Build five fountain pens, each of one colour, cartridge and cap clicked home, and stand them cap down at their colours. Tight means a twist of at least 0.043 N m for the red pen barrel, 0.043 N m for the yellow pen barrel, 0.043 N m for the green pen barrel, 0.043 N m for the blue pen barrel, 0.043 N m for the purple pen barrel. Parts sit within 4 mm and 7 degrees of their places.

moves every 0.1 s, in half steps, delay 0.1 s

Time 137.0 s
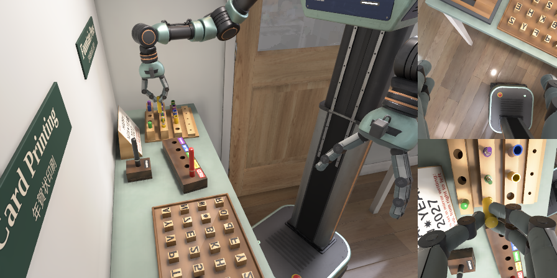C534 R450613488507600502597492524003t500490644i512510646m488510646e513553528 L568588345471593478439500580126t500575645i512426647m488426647e648572390

R512500490
R502498500498498500500 L502498502
hold
hold
R500512500500502498500
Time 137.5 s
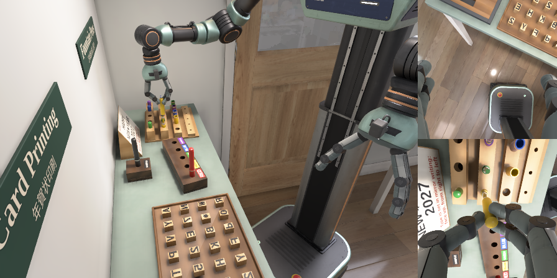C534 R452614485507600502594492533003t500490644i512510646m488510646e515555526 L568588346471593478439500580126t500575645i512426647m488426647e648572390

R500526500502502498500
R502542498
R502548500
R502538502
R502526502500508502500
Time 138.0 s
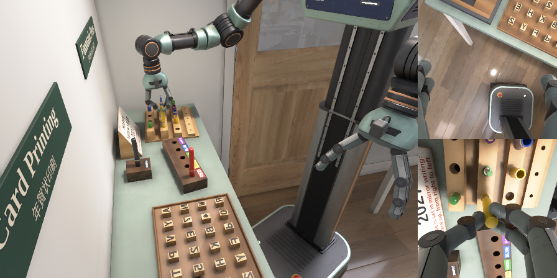C534 R452623485509600503594491532003t500490644i512510646m488510646e516558522 L568588345471593478439500580126t500575645i512426647m488426647e648572390

R501512504500548502500
R503506505500592500500
R503506507500616500500
R503506509500620498500
R505506507500620498500
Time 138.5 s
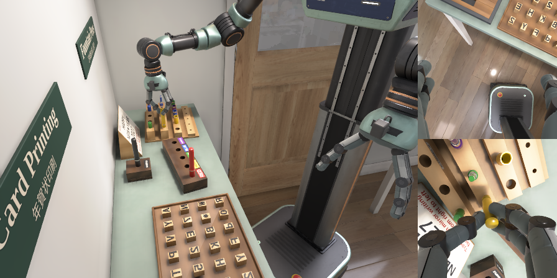C534 R451624486508600498595492470002t500490644i512510645m488510646e516558524 L568588345470593478439500580126t500575645i512426647m488426647e648572390

R507504507500618500500
R507504505502616500500
R507506505500614498500
R508506503500618498500
R510506503500618500500
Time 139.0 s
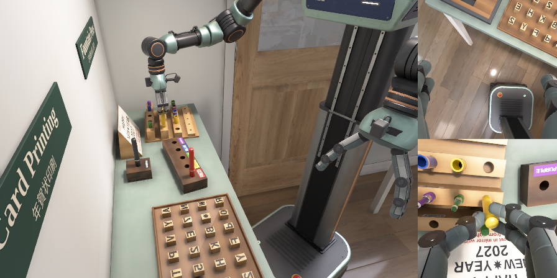C534 R452625487503600492524492403002t500490644i512510645m488510646e518556530 L568588345470593478439500580126t500575645i512426647m488426647e648572390

R510506501500618500500
R508506501500614500500
R508506501500616500500
R508506499500614498500
R507506497500616498500
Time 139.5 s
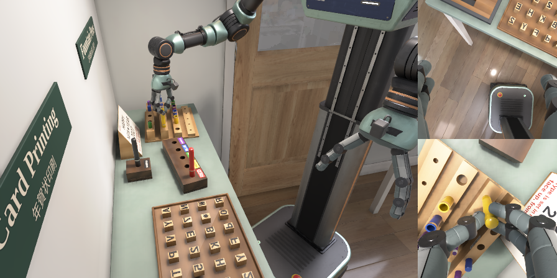C534 R453625487494600493429491430002t500490644i512510645m488510646e522556534 L568588345471593478439500580126t500575645i512426647m488426647e648572390

R505506497502618498500
R505506497502620500500
R503506496500622500500
R503506496500620500500
R500506498500622500500
